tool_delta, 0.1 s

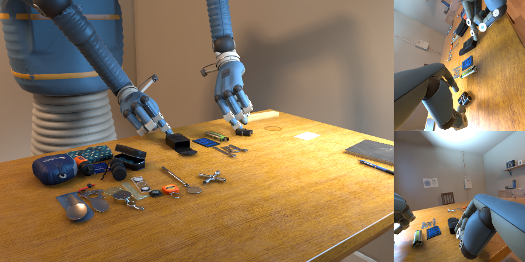R -96 379 1210, 66 64 -39, -14 -41 -90, 0, tips 37 70 129, 32 77 199, 10 70 120, -18 65 107. L 163 368 1275, 47 87 -16, 32 0 95, 31, tips 29 -35 181, 29 -114 183, 11 -70 120, -19 -64 106. Camera 404, 0 29 96, 100 -1 0

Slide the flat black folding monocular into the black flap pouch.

R500500500t500500500i500500500m500500500r500500500 L507499513500500500501t500500500i500500500m499500500r500500500
